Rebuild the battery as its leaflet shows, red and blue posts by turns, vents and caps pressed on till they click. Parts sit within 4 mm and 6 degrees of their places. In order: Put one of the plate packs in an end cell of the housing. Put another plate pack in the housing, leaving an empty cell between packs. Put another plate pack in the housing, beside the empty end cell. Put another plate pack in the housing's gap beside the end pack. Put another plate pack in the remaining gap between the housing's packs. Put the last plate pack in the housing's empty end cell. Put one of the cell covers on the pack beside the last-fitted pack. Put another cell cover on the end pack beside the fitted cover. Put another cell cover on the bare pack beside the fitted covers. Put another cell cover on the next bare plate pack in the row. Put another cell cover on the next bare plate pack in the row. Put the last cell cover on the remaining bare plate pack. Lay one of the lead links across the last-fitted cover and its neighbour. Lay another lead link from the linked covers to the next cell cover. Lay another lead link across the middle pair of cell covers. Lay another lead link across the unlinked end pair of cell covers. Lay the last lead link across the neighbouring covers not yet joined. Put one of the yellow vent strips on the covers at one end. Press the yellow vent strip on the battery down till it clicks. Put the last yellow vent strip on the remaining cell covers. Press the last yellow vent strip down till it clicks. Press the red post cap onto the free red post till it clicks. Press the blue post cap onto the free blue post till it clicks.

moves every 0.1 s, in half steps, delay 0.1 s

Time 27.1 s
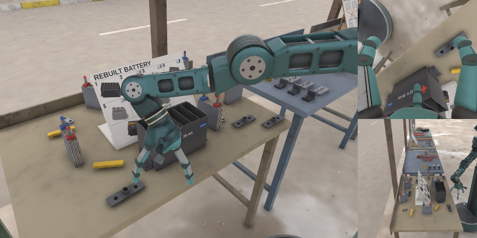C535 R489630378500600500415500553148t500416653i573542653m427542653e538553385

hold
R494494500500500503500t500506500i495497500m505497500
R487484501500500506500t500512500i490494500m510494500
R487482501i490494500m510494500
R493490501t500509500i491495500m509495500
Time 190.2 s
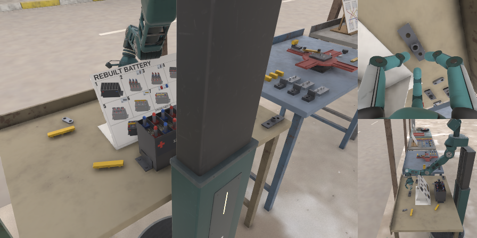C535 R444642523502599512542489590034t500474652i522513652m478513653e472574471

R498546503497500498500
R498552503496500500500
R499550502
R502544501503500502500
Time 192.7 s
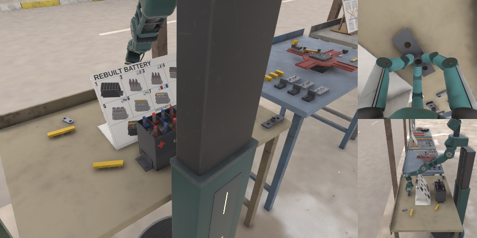C535 R444656524502599511542489590015t500484651i516509652m488507651e469564480

R499448497t500530480i462478467m535480469e512538465
R493440500503510499500t500532478i460476463m538479465e508528472
R482428506504526500500i460476462
R474418505504542500500
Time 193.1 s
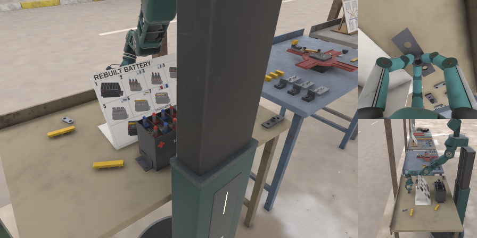C535 R443645524503599511544489589015t500484651i516509652m488507651e471572473

R466412503502556501500
R463406499500564500500
R465398495500564500500
R467394492500564500500
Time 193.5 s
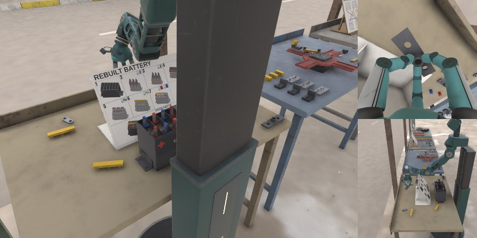C535 R437626525507599511574487566015t500484651i516509652m488507651e470575469

R468392490499564502500
R467392492499564502500
R469394493498564499500
R469402493498560499500
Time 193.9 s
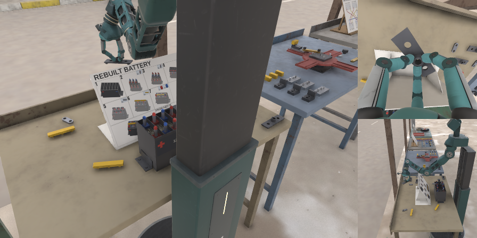C535 R430603523510599507596488525015t500484651i516509652m488507651e466573470

R471412494499556502500i460476462m537480466
R477430496500546500500
R484448495500532500500
R492468498500518500500t501532478i460476462m538480466
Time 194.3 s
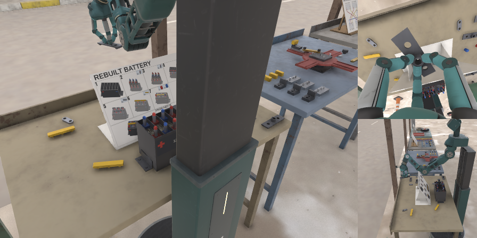C535 R424584522512599502598488484015t500484651i516509652m488507651e459566473

R497488498500508500500t501532478i460476462m538480466
Rt501532478i460476461m538480466
Rt501532478i460475461m538480466
Rt501532478i460475461m538480466
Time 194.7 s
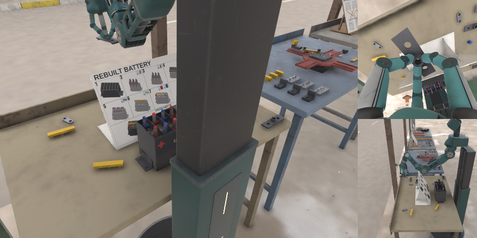C535 R423580521512599501596488476015t500484651i516509652m488507651e458564474

Rt501532478i460475462m538480466 B496500498
Rt501532478i460475462m538480467 B488500494
R503498499t501532478i460475461m538480466 B478500489
Rt501532478i460475461m538480466 B467500485
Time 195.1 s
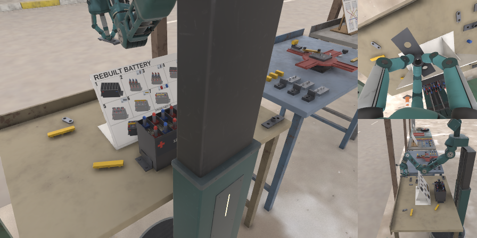C535 R425581520513599500596488475015t500484651i516509652m488507651e460564473

Rt501532478i460475461m538480466 B457501481
Rt501532478i460475461m538480467 B449501476
R506496494t501532478i460475461m538480467 B442501473
Rt501532478i460475461m538481467 B437501470
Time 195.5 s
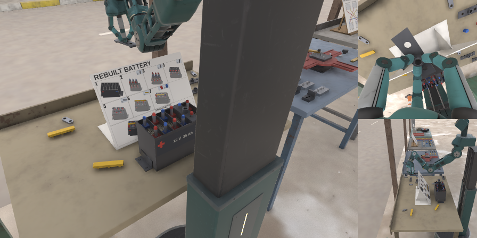C535 R447580510512599500594488469015t500484651i516509652m488507651e475564462

Rt501532478i460475461m538481467 B434502467
R501498498t501532478i460475461m538481467 B433502466
Rt501532478i460475461m538481467 B433502467
Rt501532478i460475461m537481467 B435502468
